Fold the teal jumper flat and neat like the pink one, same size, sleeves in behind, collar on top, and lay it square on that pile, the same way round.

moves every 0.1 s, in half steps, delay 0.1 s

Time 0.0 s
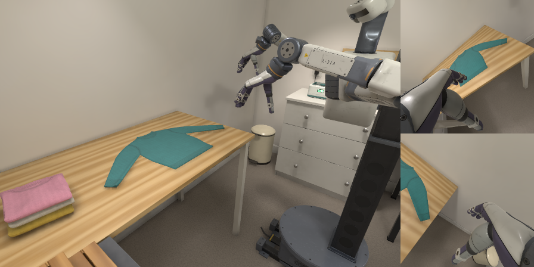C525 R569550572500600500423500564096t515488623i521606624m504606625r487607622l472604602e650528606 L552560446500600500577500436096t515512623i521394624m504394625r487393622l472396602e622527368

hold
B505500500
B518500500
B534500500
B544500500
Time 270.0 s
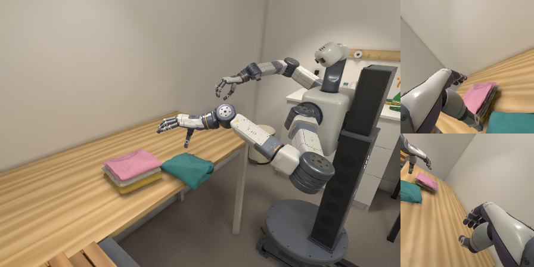C525 R532579548454588486416452473027t515526624i521567625m504568626r488568622l473570609e640550613 L477591448442581505581558494096t515512623i521394624m504394625r487393622l472397603e583592390

R515500533500508500500 L488500547500508500500 B500500519
R515500533500508500500 L487500549500508500500e464498512 B500500520
R515500538500508500500 L487500552500508500500e459498515 B500500521
R517500537500508500500 L486500555500508500500e458494516 B500500521
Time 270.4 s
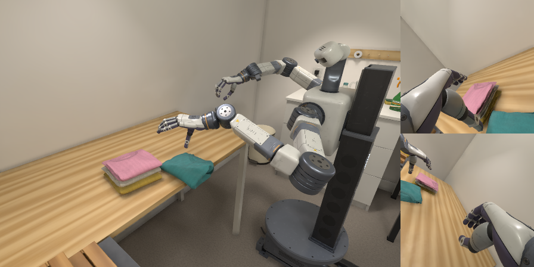C525 R532579548454588486416452473027t515526624i521567625m504568626r488568622l473570609e638550615 L477591448442581505581558494096t515512623i521394624m504394625r487393622l472397603e582591388

R517500539500510500500 L485500558500510500500 B500500522
R517500539500510500500 L487500559500510500500 B500500523
R518502541500510500500 L485502560500510500500 B500500524
R518500541502510499500 L485500560500510500500 B500500524
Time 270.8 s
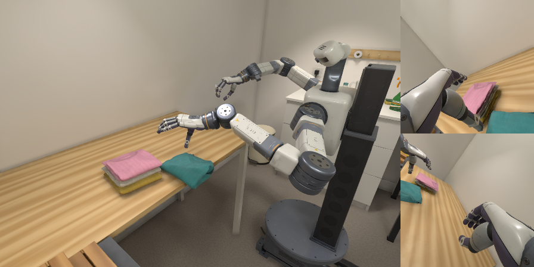C525 R532579548454588486417452473027t515526624i521567625m504568626r488568622l473570609e635550618 L477592448442581505581558493096t515512623i521394624m504394625r487393622l472397603e581589385

R519500543502510499500 L485498560500510500500 B500500524
R518500541500508500500 L485498560500510500500 B500500524
R518500541500508500500 L485500560500510500500 B500500524
R518500541499510498500 L483500562500510500500 B500500524
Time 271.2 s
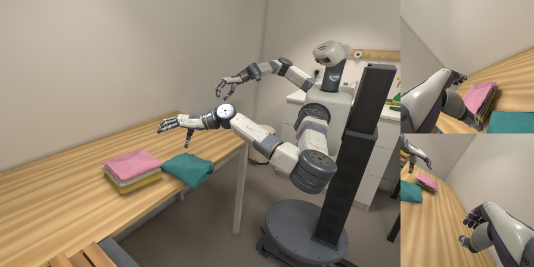C525 R532579548454588486417452473027t515526624i521567625m504568626r488568622l473570609e632551621 L477591448442581505581558493096t515512623i521394624m504394625r487393622l472397603e580586383

R518500541500510500500 L484500559500508500500 B500500523
R517500539500510500500 L485500558500508500500 B500500523
R517500539500508500500 L487500557500508500500 B500500522
R517500537500508500500 L488500554500508500500 B500500521
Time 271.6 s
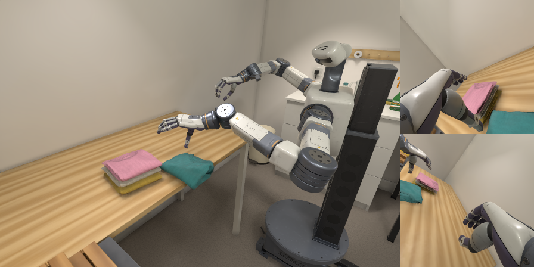C525 R532579548454588486416452473027t515526624i521567625m504568626r488568622l473570609e630552623 L477591447442582505581558494096t515512623i521394624m504394625r487393622l472397603e579583382

R515500533500508500500 L487500549500508500500 B500500520
R514500532500508500500 L486500548500508500500 B500500519
R512500533500508500500 L488500544500508500500 B500500518
R513500530500506500500 L490500543501508502500 B500500517
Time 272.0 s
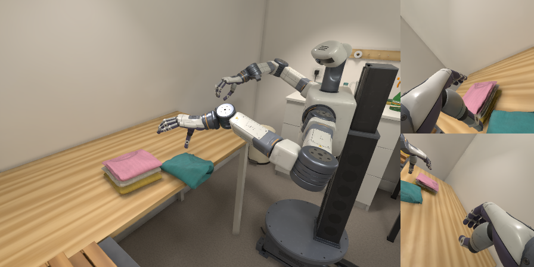C525 R532579548454588486416452473027t515526624i521567625m504568626r488568622l473570609e628553625 L477591447442582505581558494096t515512623i521394624m504394625r487393622l472397603e578582381

R510500527500506500500e523496509 L490500540501506502500 B500500515
R510500522500506500500 L490500533500506500500 B500500513
R509500521500504500500 L491500530 B500500512
R507498517500504500500 L493498526500504500500 B500500511
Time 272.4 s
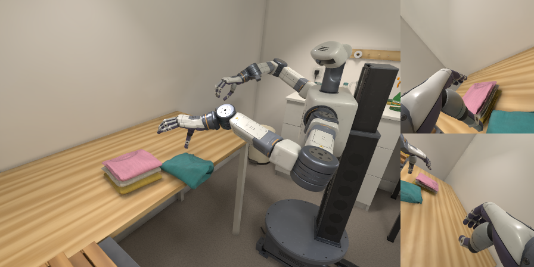C525 R532579548454588485417452473027t515526624i521567625m504568626r488568622l473570609e627553626 L477592447442581505581558494096t515512623i521394624m504394625r487393622l472397603e578581380

R505500516 L494500523500504500500 B500500509
R506500513502502499500 L495500518 B500500507
R504500509502502499500 L497500514500502500500 B500500505
R502500506500502500500 L498500508 B500500504
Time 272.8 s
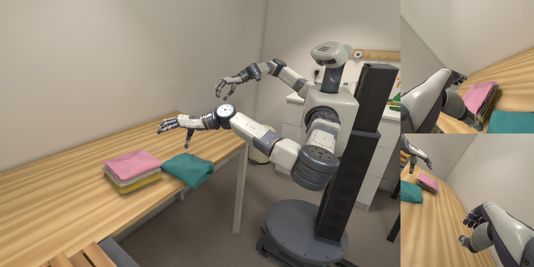C525 R531579548455588486416452472027t515526624i521567625m504568626r488568622l473570609e626553627 L477591447442581505581558494096t515512623i521394624m504394625r487393622l472397603e578581380

hold
hold
hold
L517500493501506504500t500493501i500505501m500505500r500505500l500504502
L537502487502512506500
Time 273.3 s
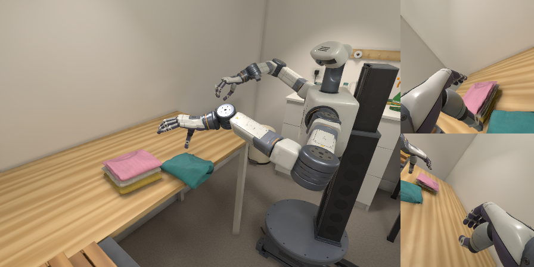C525 R531579548454588486416452473027t515526624i521567625m504568626r488568622l473570609e626553627 L477591447442581505581558494096t515512623i521395624m504394625r487393622l472398603e580581379

L556504480504516509500t500493501i500506500m500505500r500504500
L566508476503520512500t500497501i500502500m500501500r500504500
L572514471503524515500t500489503i500506501m500503500
L574518470504526517500t500499501i500502501m500501500
